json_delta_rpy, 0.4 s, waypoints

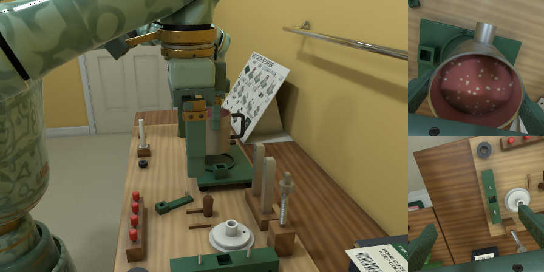R 512 -429 303, 0 0 -100, 0 100 0, 110. L 624 20 173, -1 0 -100, 1 100 0, 104. Base. Camera 472 -819 485, 14 91 -39, 99 -15 -1

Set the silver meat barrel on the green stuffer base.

{"right": {"position": {"x": -0.7, "y": 0.6, "z": 0.6}, "rotation": {"roll": 0.0, "pitch": -0.1, "yaw": 0.0}}, "left": {"position": {"x": 3.8, "y": -20.4, "z": -16.5}, "rotation": {"roll": 0.0, "pitch": -0.3, "yaw": 0.0}, "grip": 0.85}, "base": {"forward": 0.2, "left": 0.3, "turn_left": 0.0}}
